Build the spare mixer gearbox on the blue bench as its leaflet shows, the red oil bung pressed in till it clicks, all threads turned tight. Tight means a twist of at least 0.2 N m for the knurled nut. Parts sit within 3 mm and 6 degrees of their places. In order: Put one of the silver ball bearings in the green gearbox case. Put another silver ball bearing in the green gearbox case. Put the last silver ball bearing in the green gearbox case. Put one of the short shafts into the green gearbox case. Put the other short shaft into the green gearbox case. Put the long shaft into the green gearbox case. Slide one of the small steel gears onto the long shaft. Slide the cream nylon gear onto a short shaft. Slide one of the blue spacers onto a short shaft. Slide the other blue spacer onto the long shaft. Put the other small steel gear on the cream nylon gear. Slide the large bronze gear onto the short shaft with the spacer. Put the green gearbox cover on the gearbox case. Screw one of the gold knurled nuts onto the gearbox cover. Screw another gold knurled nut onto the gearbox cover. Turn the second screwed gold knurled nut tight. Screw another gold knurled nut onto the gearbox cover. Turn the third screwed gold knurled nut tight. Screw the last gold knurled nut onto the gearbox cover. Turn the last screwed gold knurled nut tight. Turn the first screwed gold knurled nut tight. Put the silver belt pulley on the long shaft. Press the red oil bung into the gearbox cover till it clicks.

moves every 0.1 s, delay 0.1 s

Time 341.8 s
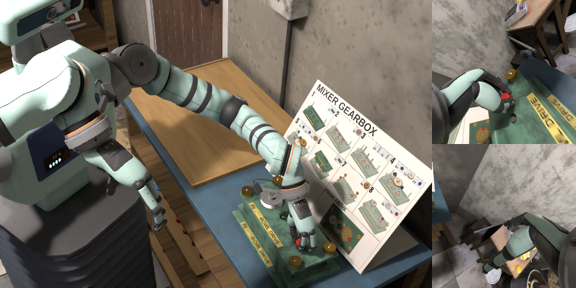C540 R471635373500600500580500440081t513490603i518589604m503590605e391609349 L548730429501600500453501588010t514473603i519453604m503447604e512702516

L501498503
L501496503
L501496503
hold
hold
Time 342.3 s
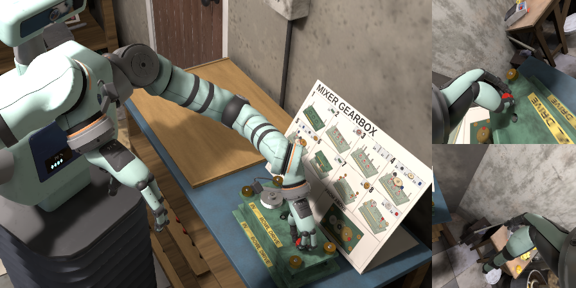C540 R472635372500600500580500440081t513490603i518589604m503590605e391609349 L548729429500600500453500588010t515472603i519452605m503447604e513701517

L501496502t501471486i498515493
hold
hold
Lt500485495i498506498m501508497
Lt500501500i499499501m500501500
L501495502t500501500i499497501m500499500
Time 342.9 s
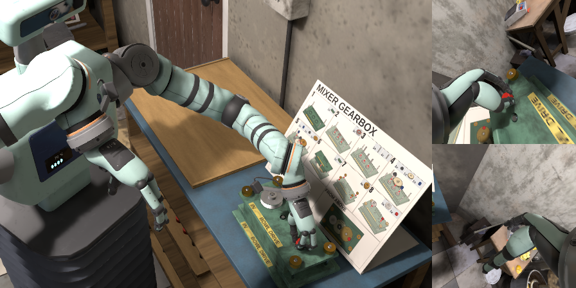C540 R472635373500600500580500440081t513490603i518589604m503590605e391609350 L548729429500600500453500588009t515472604i521454604m504447605e513701517

Lt500501500i500498500e499502497
Lt500502499i499498499m500499499
L500496501500500500500t499502499i499498499m499498499
L499487501500502500500t498509500i499488500m500491500
L498475502500505500500t498510501i499485500m501490501
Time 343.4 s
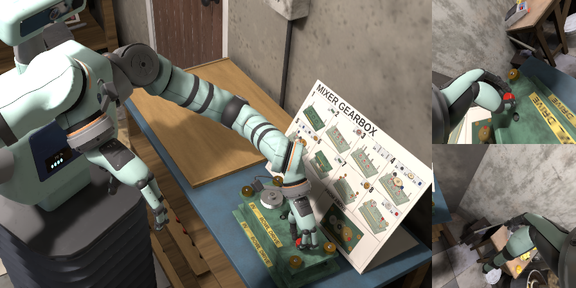C540 R472635373500600500580500440081t513490603i518589604m503590605e391609349 L549728429500600500453500588017t516475603i521449605m503444605e512701516

L493464505500509500500t498508501i499488500m502494500
L487458509500513500500i500496500m502499500
L479460515500516500500
L472466520500516501500
L473475520500513501500i500501500
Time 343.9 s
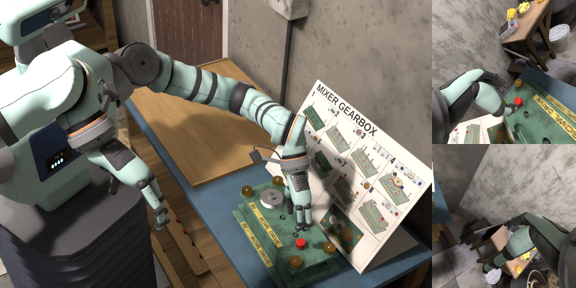C540 R472635373500600500580500440081t513490603i518589604m503590605e391609349 L543710433501600500471500596037t513485604i520436605m505436605e517691521

L479486516501510501500
L488494509501506501500e499499505
hold
hold
L499498500
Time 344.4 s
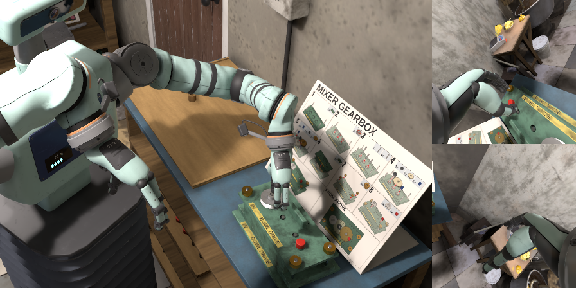C540 R472635373500600500580500440081t513490603i518589604m503590605e391609349 L535703440501600501486500599037t513485604i520436605m505436605e517688528

hold
hold
hold
hold
hold
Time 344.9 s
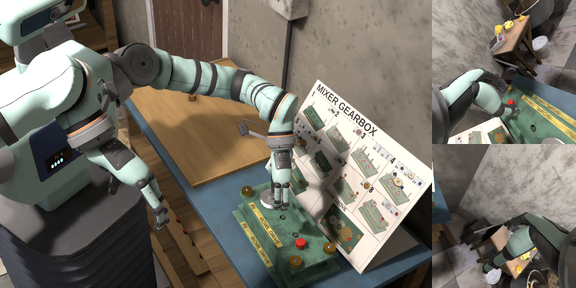C540 R472635373500600500580500440081t513490603i518589604m503590605e391609349 L535703440500600501486499599037t513485604i520436605m505436605e517688528

hold
hold
hold
hold
hold
